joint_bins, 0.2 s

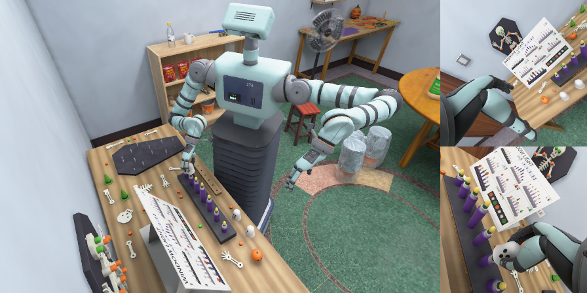R joints 17 29 -40 133 45 -125 98, 357 -131 151, 0 -1 -100, 100 -5 0, 28, tips 13 18 105, 20 59 106, 5 59 105. L joints 24 98 -11 118 115 -68 28, 419 351 371, 0 0 -100, -91 42 0, 81, tips 13 10 103, 18 -89 104, 3 -90 105. Torso joints 330. Base. Camera 994 382 957, -67 -37 -65, -47 88 -2

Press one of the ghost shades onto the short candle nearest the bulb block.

128 128 128 128 128 128 128 41 127 127 128 128 128 128 128 128 128 128 128 128 128 128 128 128 255 128 128 128 128 128 128 128 128 128 128 128 128 128
